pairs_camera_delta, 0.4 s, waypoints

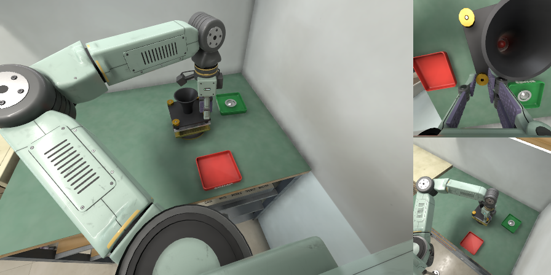R -1 -92 579, 0 62 79, -7 -78 62, 24. Base. Head -15 52. Camera 527, 0 -62 -79

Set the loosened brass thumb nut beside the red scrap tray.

position x=+16 y=-18 z=-34 rotation rx=+0.0 ry=+5.6 rz=+7.0 grip=-9 | base forward=+0 left=+0 turn_left=+0.0
